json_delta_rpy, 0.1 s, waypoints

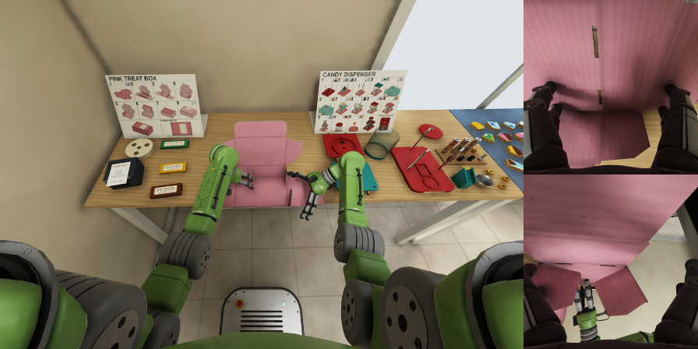R 502 -139 876, -13 70 -71, -98 -19 -1, 126, tips 18 -101 127, 18 102 129, -18 101 129, -18 -103 128. L 569 124 864, 21 1 -98, -1 100 0, 126, tips 18 83 142, 18 -82 141, -18 -83 142, -18 83 141. Base. Head 0 55. Camera 101 -2 1603, 57 0 -82, 0 -100 0

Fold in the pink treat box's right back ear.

{"right": {"position": {"x": 2.4, "y": 50.2, "z": -1.0}, "rotation": {"roll": -0.4, "pitch": 0.6, "yaw": 7.5}, "thumb": {"thumb_x": 0.0, "thumb_y": -0.4, "thumb_z": -0.4}, "index": {"index_x": 0.0, "index_y": -0.3, "index_z": -0.5}, "middle": {"middle_x": 0.0, "middle_y": 0.4, "middle_z": 0.0}, "ring": {"ring_x": 0.0, "ring_y": 1.6, "ring_z": 1.7}}, "left": {"position": {"x": -2.4, "y": 3.7, "z": -10.6}, "rotation": {"roll": 1.8, "pitch": -0.1, "yaw": -0.7}, "thumb": {"thumb_x": -0.3, "thumb_y": -4.1, "thumb_z": 1.9}, "index": {"index_x": 0.0, "index_y": 21.0, "index_z": 7.6}, "middle": {"middle_x": 0.0, "middle_y": -0.6, "middle_z": -0.4}, "ring": {"ring_x": 0.0, "ring_y": 0.3, "ring_z": 0.0}}, "base": {"forward": -0.2, "left": 0.2, "turn_left": 0.0}, "head": {"pan": -0.3, "tilt": -0.3}}
